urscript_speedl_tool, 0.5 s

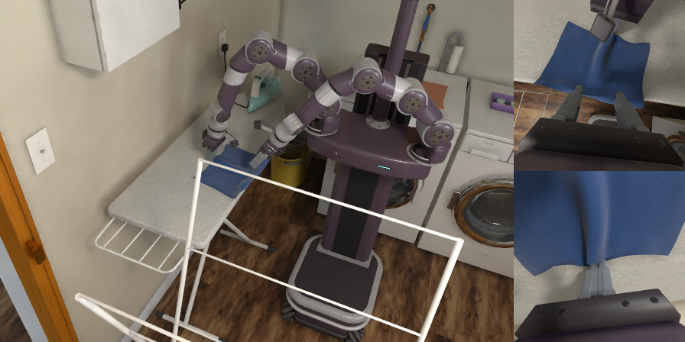R -122 1047 1361, -16 98 8, -44 0 -90, 3. L 55 979 1278, -49 84 21, 40 0 92, 59. Camera 1945, 3 63 78, 100 -5 0

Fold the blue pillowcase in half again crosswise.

speedl(in_tool([-0.052, 0.000, -0.003, 0.00, 0.00, 0.00]), a=5) # right
rq_move(239) # right
speedl(in_tool([0.011, 0.000, 0.079, -0.04, -0.03, 0.07]), a=5) # left
rq_move(96) # left
